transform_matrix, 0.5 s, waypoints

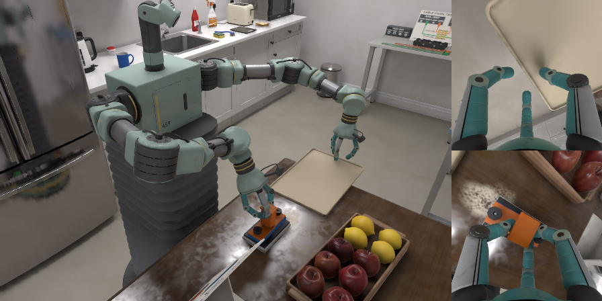R 520 -31 93, 50 3 -87, 5 -100 0, 18, tips 0 -29 147, 6 9 142, -7 9 143. L 517 514 23, 0 -12 -99, 1 -99 12, 50, tips 0 33 146, 29 -17 146, -29 -17 146. Base. Camera 910 -665 798, -55 63 -55, 76 65 -1
right matrix: 0.867 0.054 0.496 0.520 0.045 -0.999 0.031 -0.031 0.497 -0.004 -0.868 0.093; gripper: 0.018; thumb: 0.000 -0.029 0.147; index: 0.006 0.009 0.142; middle: -0.007 0.009 0.143
left matrix: 1.000 0.008 0.000 0.517 0.008 -0.992 -0.125 0.514 -0.001 0.125 -0.992 0.023; gripper: 0.050; thumb: 0.000 0.033 0.146; index: 0.029 -0.017 0.146; middle: -0.029 -0.017 0.146
base: 0.000 0.000 0.000

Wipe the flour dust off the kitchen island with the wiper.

right matrix: 0.868 0.054 0.493 0.512 0.046 -0.999 0.028 0.000 0.494 -0.002 -0.870 0.090; gripper: 0.003; thumb: 0.000 0.005 0.128; index: 0.005 -0.014 0.134; middle: -0.006 -0.013 0.135
left matrix: 1.000 0.008 0.001 0.516 0.008 -0.992 -0.124 0.514 0.000 0.124 -0.992 0.023; index: 0.028 -0.017 0.147; middle: -0.029 -0.016 0.146
